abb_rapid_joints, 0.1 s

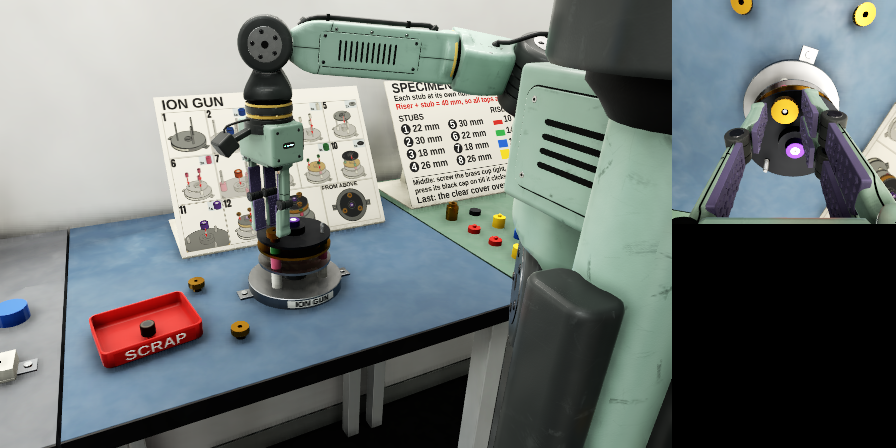R joints 38 109 -78 110 112 -94 143, 639 159 132, 0 0 -100, 93 37 0, 30. Torso joints 598. Base. Camera -15 299 418, 86 -31 -40, -34 -94 1
MoveAbsJ [37.5,108.6,-78.1,109.9,111.5,-94.3,143.2], vmax, fine, tool0;
g_MoveTo 30.4;
Set_torso [597.5];
Set_base [0.0,0.0,0.0];

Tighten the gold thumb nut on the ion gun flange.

MoveAbsJ [36.6,104.9,-75.0,109.6,109.3,-98.5,116.5], vmax, fine, tool0;
Set_base [-0.1,-0.1,0.0];
